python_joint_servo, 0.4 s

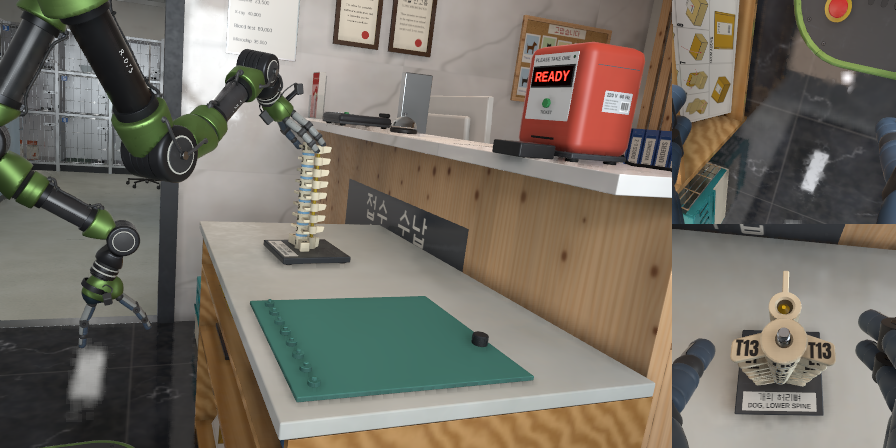R joints -44 29 98 9 -74 110, 604 206 1031, 72 2 -70, 11 -99 9, 101, tips 0 -59 147, 12 59 148, -12 59 148. L joints 4 -33 92 0 -85 0, 165 227 548, 24 2 -97, -97 -7 -24, 126, tips 0 75 145, 12 -74 147, -12 -74 147. Torso joints 583. Base. Camera 172 -1076 1118, 38 90 -21, 93 -36 9
right.servo_j([-0.759, 0.511, 1.709, 0.149, -1.297, 1.912])
right.gripper.move(0.101)
right.move_thumb(0.000, -0.059, 0.147)
right.move_index(0.012, 0.059, 0.148)
right.move_middle(-0.012, 0.059, 0.148)
left.servo_j([0.068, -0.582, 1.609, 0.003, -1.478, 0.006])
left.gripper.move(0.126)
left.move_thumb(0.000, 0.075, 0.145)
left.move_index(0.012, -0.074, 0.147)
left.move_middle(-0.012, -0.074, 0.147)
torso.move(0.583)
base.move(0.000, 0.000, 0.000)

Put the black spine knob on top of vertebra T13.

right.gripper.move(0.126)
right.move_thumb(0.000, -0.075, 0.146)
right.move_index(0.012, 0.074, 0.147)
right.move_middle(-0.012, 0.074, 0.147)
